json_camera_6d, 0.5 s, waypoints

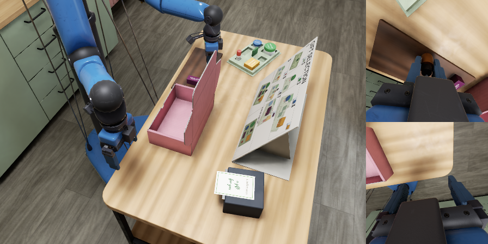R -171 83 862, 2 64 77, -37 72 -58, 94. L 116 -254 1290, 2 63 77, 1 77 -63, 29. Base. Camera 880, -2 -63 -77
{"right": {"position": [-0.171, 0.083, 0.862], "rotation": [0.929, 0.272, -0.252, -0.370, 0.722, -0.584], "gripper": 0.094}, "left": {"position": [0.116, -0.254, 1.290], "rotation": [1.000, -0.016, -0.012, 0.005, 0.774, -0.633], "gripper": 0.029}, "base": [0.000, 0.000, 0.000]}

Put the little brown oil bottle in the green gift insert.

{"right": {"position": [-0.171, 0.083, 0.862], "rotation": [0.929, 0.272, -0.252, -0.370, 0.722, -0.584], "gripper": 0.094}, "left": {"position": [0.130, -0.290, 1.251], "rotation": [1.000, -0.017, -0.012, 0.005, 0.774, -0.633], "gripper": 0.000}, "base": [0.000, 0.000, 0.000]}
